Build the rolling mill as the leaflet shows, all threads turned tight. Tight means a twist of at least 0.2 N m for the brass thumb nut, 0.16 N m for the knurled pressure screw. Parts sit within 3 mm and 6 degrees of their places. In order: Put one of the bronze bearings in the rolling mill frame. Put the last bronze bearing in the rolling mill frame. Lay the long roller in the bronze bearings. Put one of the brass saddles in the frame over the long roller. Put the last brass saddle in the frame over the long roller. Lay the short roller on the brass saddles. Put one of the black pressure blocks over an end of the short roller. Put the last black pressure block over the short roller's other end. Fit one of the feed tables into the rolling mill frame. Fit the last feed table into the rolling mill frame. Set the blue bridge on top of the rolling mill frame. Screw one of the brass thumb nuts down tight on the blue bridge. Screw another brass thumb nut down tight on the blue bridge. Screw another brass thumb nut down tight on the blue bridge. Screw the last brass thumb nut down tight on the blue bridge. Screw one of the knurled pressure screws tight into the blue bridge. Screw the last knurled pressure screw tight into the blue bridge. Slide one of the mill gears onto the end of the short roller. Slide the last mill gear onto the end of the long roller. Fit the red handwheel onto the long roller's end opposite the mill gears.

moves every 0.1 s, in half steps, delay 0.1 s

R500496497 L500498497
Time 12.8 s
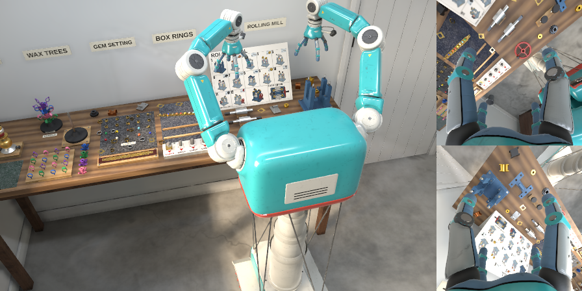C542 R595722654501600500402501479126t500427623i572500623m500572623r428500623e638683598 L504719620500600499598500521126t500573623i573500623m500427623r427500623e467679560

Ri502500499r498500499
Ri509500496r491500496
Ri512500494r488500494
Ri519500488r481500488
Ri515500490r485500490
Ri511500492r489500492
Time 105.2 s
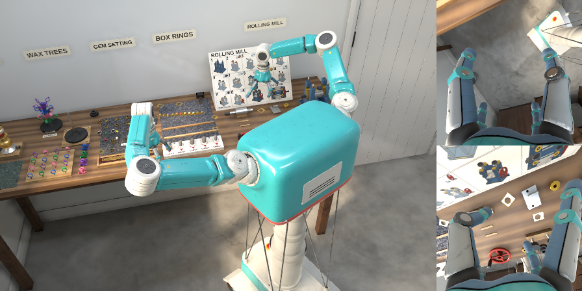C542 R539779661500600500554500416078t500454623i596500609m500546623r404500608e605707637 L424756525500600500582500557126t500573623i573500623m500427623r427500623e433707453

R406546487500540503500
R412548488501534502500
R433544489501524502500
R458538492500516500500
R482522496500508500500
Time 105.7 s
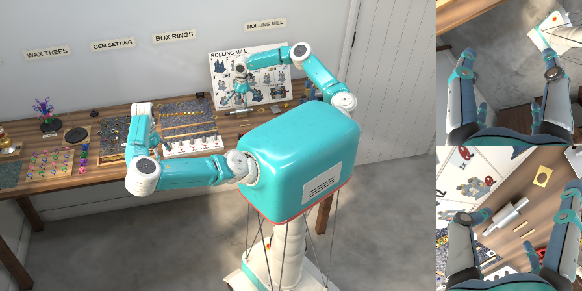C542 R515792658500600500523500403078t500454623i596500609m500546623r404500608e580718634 L423756525500600500582500557126t500573623i573500623m500427623r427500623e433707453

hold
R502496499501500502500
R502496499
hold
hold
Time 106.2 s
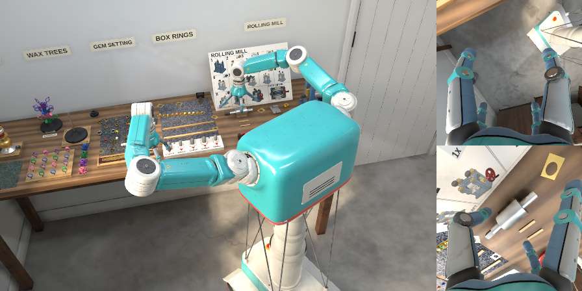C542 R512795657500600500519500402078t500454623i596500609m500546623r404500608e577721634 L424756525500600500582500557126t500573623i573500623m500427623r427500623e433707453

R501520502497500500500t500505500m500495500
R504542505494502499500
R502550503494502499500t500505500m500495500
R501542502t500505500m500495500
R502524499t500505500m500495500
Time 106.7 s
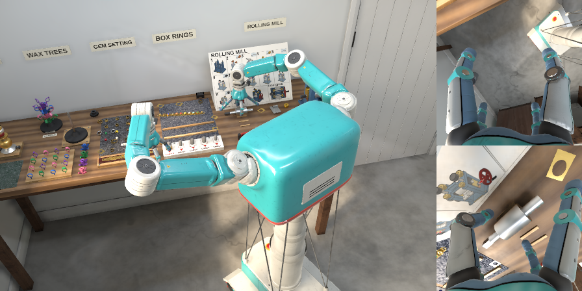C542 R512803658500600497518497402070t500459623i596500609m500542623r404500608e576726634 L424756525500600500582500557126t500573623i573500623m500427623r427500623e433707453

Rt500505500m500495500
Rt500505500m500495500
Rt500505500m500495500
Rt500505500m500495500
Rt500505500m500495500
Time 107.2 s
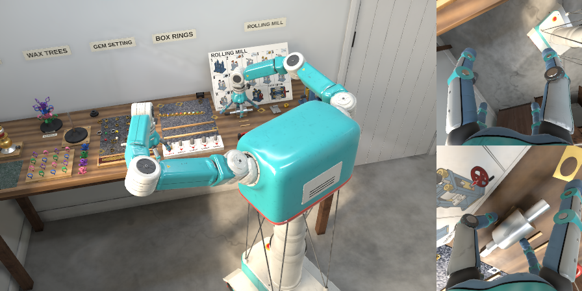C542 R513806658500600497518497402056t500466623i596500609m500535623r404500608e576728634 L424756525500600500582500557126t500573623i573500623m500427623r427500623e433707453

Rt500505500m500495500
Rt500505500m500495500
Rt500505500m500495500
Rt500505500m500495500
Rt500505500m500495500
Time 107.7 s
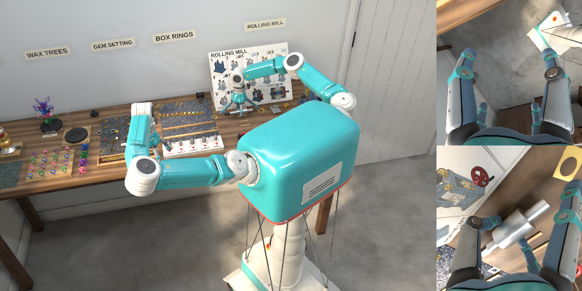C542 R513806658500600497518497402041t500474623i596500609m500528623r404500608e576728634 L424756525500600500582500557126t500573623i573500623m500427623r427500623e433707453

Rt500500499m500495500
Rt500507497m500489496r501500500
Rt500519490i497500502m500472485r503500502
Rt500530482i495500504m500461472r505500504
Rt500531479i495500504m500459468r505500504
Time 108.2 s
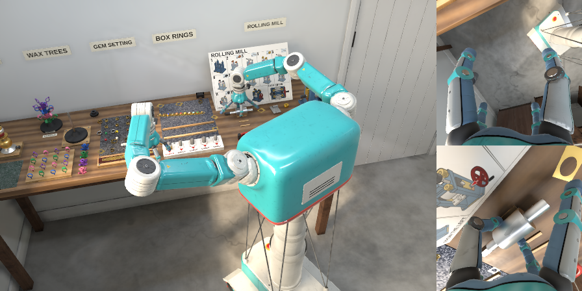C542 R513806658500600497518497402034t500477623i595500609m500524623r405500610e576728634 L424756525500600500582500557126t500573623i573500623m500427623r427500623e433707453

Rt500531480i495500504m500459469r505500504
Ri495500504r505500504
Ri494500504r506500504
Ri494500504r506500504
R500492497i494500504r506500504
